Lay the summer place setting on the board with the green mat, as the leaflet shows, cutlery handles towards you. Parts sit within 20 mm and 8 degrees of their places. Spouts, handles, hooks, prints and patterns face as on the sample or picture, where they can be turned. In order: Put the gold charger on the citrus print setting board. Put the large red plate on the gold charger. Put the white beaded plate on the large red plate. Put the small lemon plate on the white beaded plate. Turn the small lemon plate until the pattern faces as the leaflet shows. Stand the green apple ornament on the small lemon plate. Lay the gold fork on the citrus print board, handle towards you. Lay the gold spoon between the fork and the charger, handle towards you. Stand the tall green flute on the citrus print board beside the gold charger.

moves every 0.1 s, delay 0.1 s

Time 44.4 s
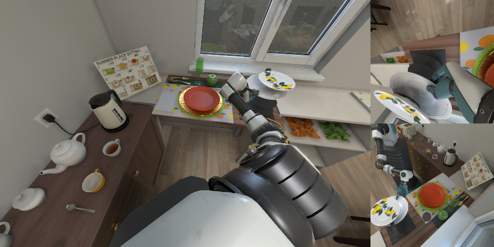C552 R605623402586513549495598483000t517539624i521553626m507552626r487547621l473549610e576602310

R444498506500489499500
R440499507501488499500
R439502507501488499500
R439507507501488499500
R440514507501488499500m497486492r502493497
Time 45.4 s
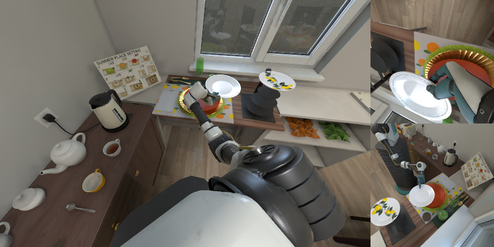C552 R551633411564513576502598482000t517539624i521552626m508552626r487547622l473549610e536619308

R457521506500491499500m497485491
R462518506500492500500
R467517504499493501500m498487492
R475512503496494502500m501490495r502494496
R487507501492497503500i497475486m501492495
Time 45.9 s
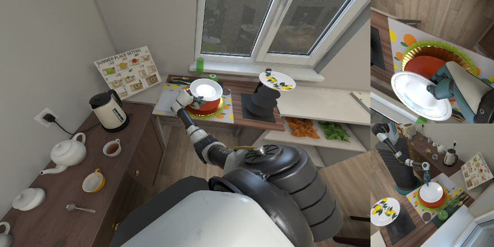C552 R527646415550514585504598481000t517539624i521553626m503550625r488546621l473549610e522619307

R496502500488499505500
R500501499486500505500t502539477m500489494r501495497
R501501500484500506500m501490495r500495497
R500502501481500507500
R500501502478500508500
